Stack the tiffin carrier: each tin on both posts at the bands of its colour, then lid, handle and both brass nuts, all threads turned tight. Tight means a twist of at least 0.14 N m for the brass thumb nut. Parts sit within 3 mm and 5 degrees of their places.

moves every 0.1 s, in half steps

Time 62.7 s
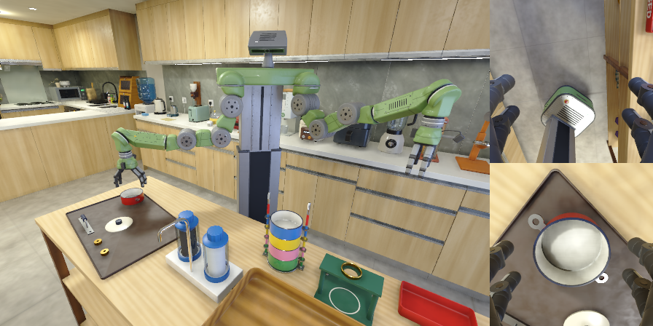C522 R353640519500600500600500503115t519434647i518565647m482565647r482435647e428582533 L659581440500600500430500428115t519566647i518435647m482435647r482565647e619543501

R503514492t500502500i500499500r500501500
R503532482
R502546484
R501548491
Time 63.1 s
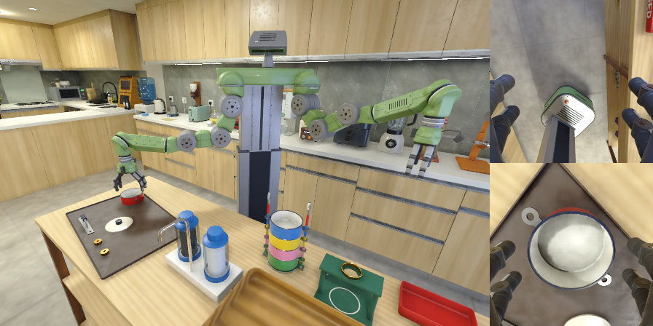C522 R353646516500600500600500503112t519436647i518564647m482564647r482436647e428585531 L659581440500600500430500428115t519566647i518435647m482435647r482565647e619543501

R502546497
R501538498
R502520501
hold
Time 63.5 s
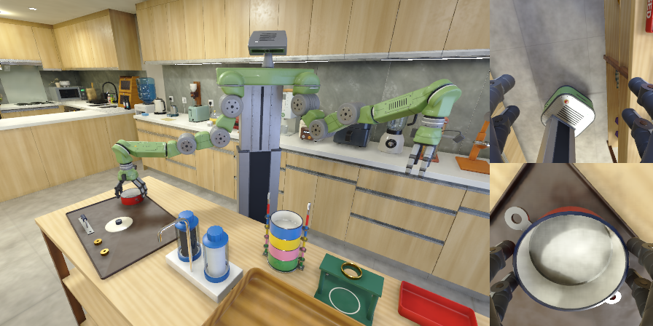C522 R353654515501600500600499503112t519436647i518564647m482565647r482436647e428588531 L658581440500600500430500428115t519566647i518435647m482435647r482565647e619543501

R500498503
hold
Rt500502500i500498500m500499500r500503500
R502500501t500508500i500492500m500493500r500508500
Rt500511500i500489500m500490500r500512500
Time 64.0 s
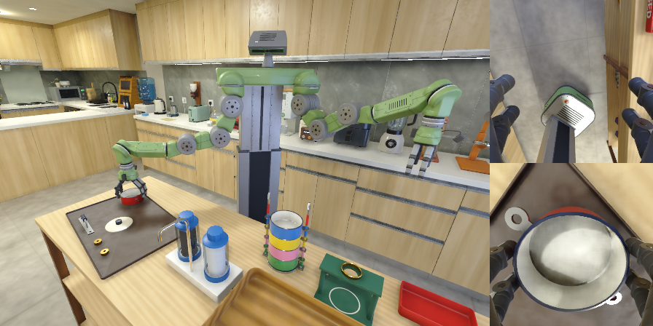C522 R353655515500600500600500503103t519441647i518559647m482561647r482441647e428588531 L659581440500600500430500428115t519566647i518435647m482435647r482565647e619543501

Rt500509500i500490500m500490500r500505500
Rt500498500i500499500m500501500
Rt500501501i500490501m500493501r500509501
Rt500508502i500482502m500484502r500519502
Rt500513501i500476501m500478501r500524501
R500496503i500478501
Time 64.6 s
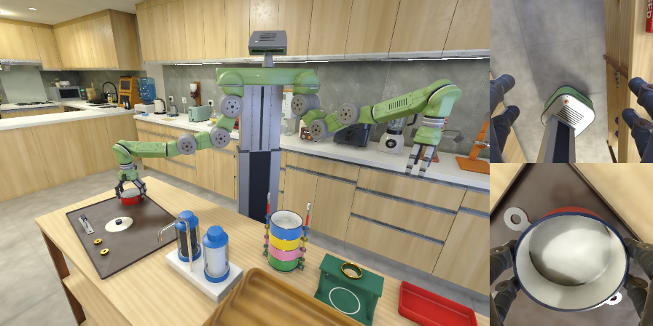C522 R353655515500600500600500503098t519443647i518556647m482557647r482443647e428588531 L659581440500600500430500428115t519566647i518435647m482435647r482565647e619543501

R500480503
R500458503
R502432501
R505414496
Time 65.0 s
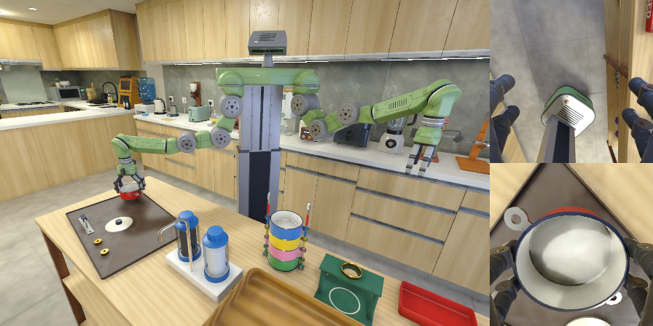C522 R353645515500600500600500503097t519443647i518556647m482557647r482443647e428586531 L658581440500600500430500428115t519566647i518435647m482435647r482565647e619543501

R515410472
R528414444500498500500
R540418416
R551422401501496498500
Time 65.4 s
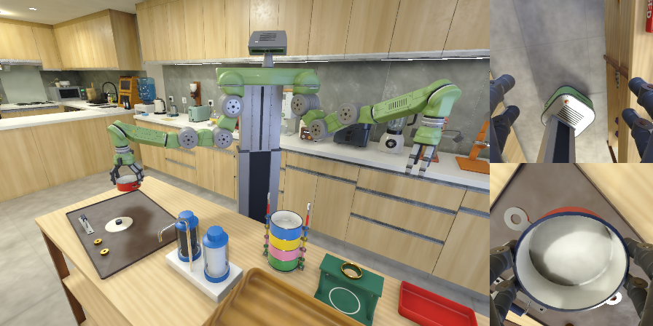C522 R359627502499600500600501504097t519443647i518556647m482557647r482443647e431579527 L659581440500600500430500428115t519566647i518435647m482435647r482565647e619543501

R558426394
R562428392498496499500
R564432393498496499500
R565434394498496499500
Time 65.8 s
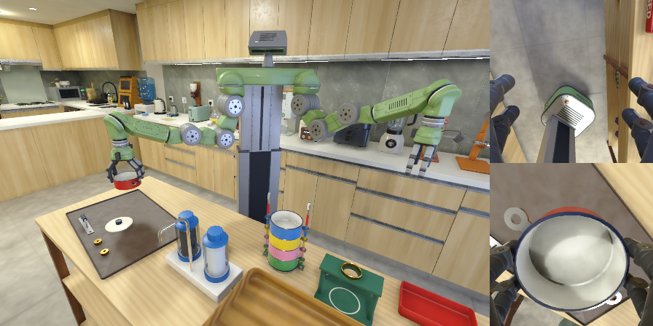C522 R372613479499600500600501507097t519443647i518556647m482557647r482443647e436572517 L659581439500600500430500428115t519566647i518435647m482435647r482565647e619543501

R570438395498496499500
R574440396501494498500
R579442396501494498500
R579442399498496499500
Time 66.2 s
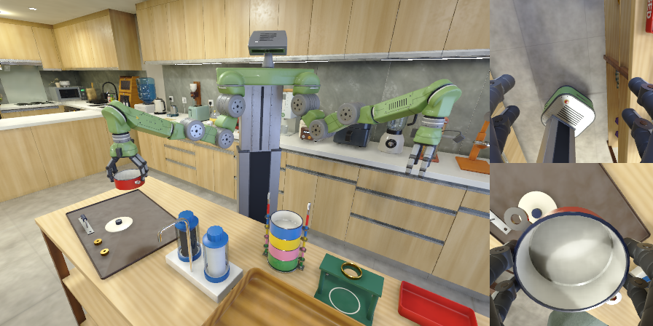C522 R387601456500600501599500510097t519443647i518556647m482557647r482443647e441563506 L659581439500600500430500428115t519566647i518435647m482435647r482565647e619543501

R582446401498496499500
R586448404498496499500
R590450407498494499500
R595452411498494499500
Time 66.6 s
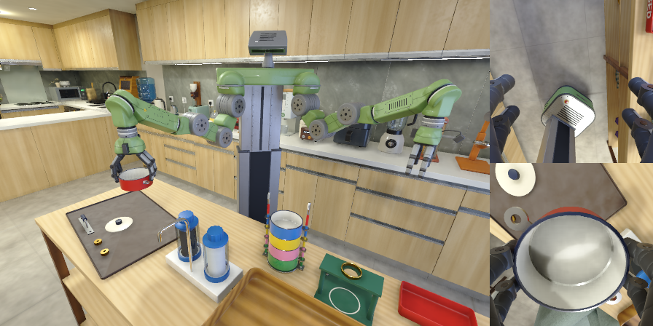C522 R406590435500600501599500514097t519443647i518556647m482557647r482443647e447555495 L659581439500600500430500428115t519566647i518435647m482435647r482565647e619543501

R600454414500494500500
R602458418
R607460422497496500500
R611464427497494500500
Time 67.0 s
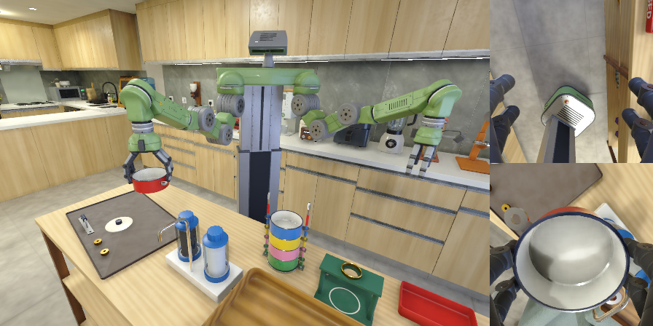C522 R428582417499600501599500517097t519443647i518556647m482557647r482443647e456547484 L659581439500600500430500428115t519566647i518435647m482435647r482565647e619543501

R616466433498494499500
R622470439498496499500
R626476450498496499500
R631480458498494499500
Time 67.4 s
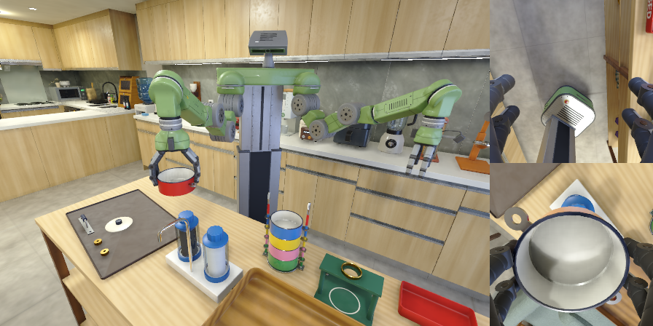C522 R454577404500600501598500521097t519443647i518556647m482557647r482443647e468542475 L659581439500600500430500428115t519566647i518435647m482435647r482565647e619543501

R634486467
R635490476498496499500
R637498487498496499500
R637502497498494499500
